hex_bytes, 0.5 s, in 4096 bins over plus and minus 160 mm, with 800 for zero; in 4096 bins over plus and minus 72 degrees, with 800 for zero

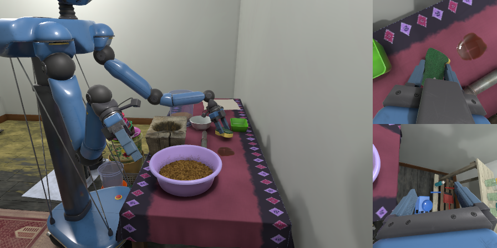R -158 349 630, 55 65 -53, 2 -64 -76, 94. L 224 574 1318, 42 84 -33, -68 5 -74, 50. Camera 638, 0 38 93, 100 0 0

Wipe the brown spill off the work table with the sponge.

8017FF800800800800000977A609C28A77EE6717B1
